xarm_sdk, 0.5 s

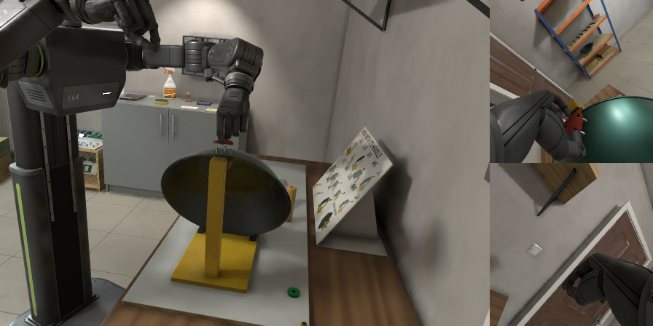R 602 -281 510, 63 0 -77, 77 0 63, 0, tips 8 41 101, 18 41 105, 5 37 57, -8 35 51, -18 34 46. L 636 -93 317, 1 -1 -100, -33 94 -2, 16, tips 14 -19 91, 15 -58 92, 5 -37 56, -8 -34 50, -17 -34 46. Base. Camera 1010 -741 538, -42 84 -33, 88 47 8
right.set_servo_cartesian([602.0, -281.4, 509.8, 140.7, 0.0, 89.9])
right.set_gripper_position(0)
right.move_thumb(8.5, 40.5, 101.0)
right.move_index(18.0, 41.4, 105.0)
right.move_middle(5.0, 37.3, 57.1)
right.move_ring(-8.1, 34.7, 50.8)
right.move_little(-18.3, 33.8, 45.6)
left.set_servo_cartesian([635.7, -93.0, 317.5, -179.1, 0.2, -160.5])
left.set_gripper_position(168)
left.move_thumb(14.1, -18.9, 90.9)
left.move_index(14.7, -58.1, 92.0)
left.move_middle(5.4, -36.9, 56.3)
left.move_ring(-8.2, -34.5, 50.4)
left.move_little(-17.3, -33.6, 45.6)
base.move(0.0, 0.0, 0.0)

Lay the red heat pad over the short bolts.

right.set_servo_cartesian([602.1, -281.0, 510.0, 140.7, 0.1, 89.9])
right.move_thumb(9.7, 39.7, 101.1)
right.move_index(17.4, 41.4, 105.0)
right.move_middle(5.0, 37.2, 57.1)
right.move_ring(-8.1, 34.7, 51.0)
right.move_little(-17.9, 34.2, 45.3)
left.set_servo_cartesian([637.0, -92.4, 304.9, -177.8, -0.3, -161.3])
left.set_gripper_position(12)
left.move_thumb(13.9, -21.2, 89.8)
left.move_index(15.2, -54.3, 90.6)
left.move_middle(5.4, -36.9, 56.2)
left.move_ring(-8.3, -34.6, 50.1)
left.move_little(-16.9, -33.6, 45.5)
base.move(0.0, 0.1, 0.0)
